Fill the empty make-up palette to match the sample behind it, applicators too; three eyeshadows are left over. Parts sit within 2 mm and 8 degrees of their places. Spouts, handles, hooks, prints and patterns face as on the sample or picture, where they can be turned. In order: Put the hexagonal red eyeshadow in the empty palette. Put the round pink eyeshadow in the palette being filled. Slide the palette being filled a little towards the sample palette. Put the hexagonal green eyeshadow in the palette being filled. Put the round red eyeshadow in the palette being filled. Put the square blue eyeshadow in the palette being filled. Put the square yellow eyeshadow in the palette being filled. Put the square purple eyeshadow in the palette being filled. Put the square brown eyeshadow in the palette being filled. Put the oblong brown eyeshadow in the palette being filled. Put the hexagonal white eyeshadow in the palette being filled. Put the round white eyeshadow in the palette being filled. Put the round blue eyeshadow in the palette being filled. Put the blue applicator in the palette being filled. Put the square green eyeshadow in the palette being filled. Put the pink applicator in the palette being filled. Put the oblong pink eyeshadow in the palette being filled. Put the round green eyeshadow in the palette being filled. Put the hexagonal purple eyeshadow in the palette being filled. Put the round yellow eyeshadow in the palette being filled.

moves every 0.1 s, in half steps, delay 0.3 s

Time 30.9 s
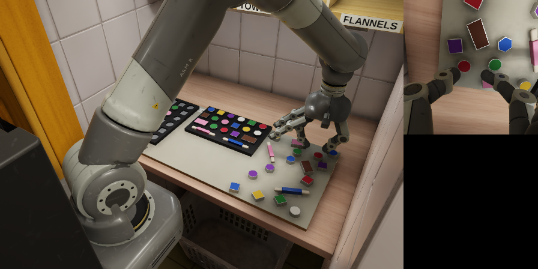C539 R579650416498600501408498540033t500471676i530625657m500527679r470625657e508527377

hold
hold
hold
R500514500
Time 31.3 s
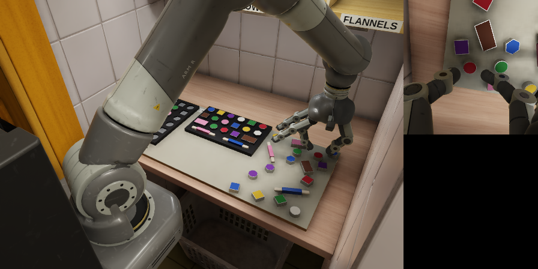C539 R580650416499600500408499540033t500471676i530625657m500527679r470625657e508527377

R499526499
R499528499
R499522499t500505500m500495500
R500514500t500506500m500494500
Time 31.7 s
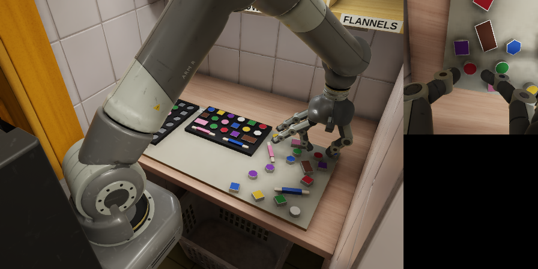C539 R580653416499600500408499540033t500471676i530625657m500527679r470625657e509528377

Rt500506500m500494500
R500502500t500506500m500494500
Rt500503499m500498499
Rt500504498i500498502m500495498r500498502
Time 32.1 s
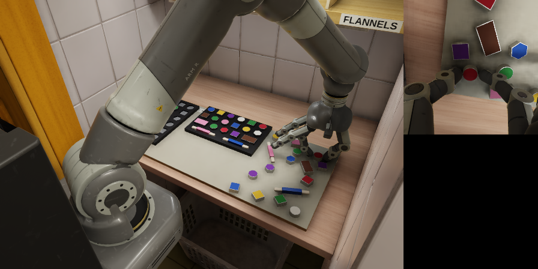C539 R580656415499600500408499540025t500474677i530625657m500522679r470625657e510529378

R497500500i500495505r500495505
R497488500t500505499i500493506m500494499r500493506
R499474501t500504499e487490499
R490466502e480484498
R476466505i500496503m500494498r500496503e474478496
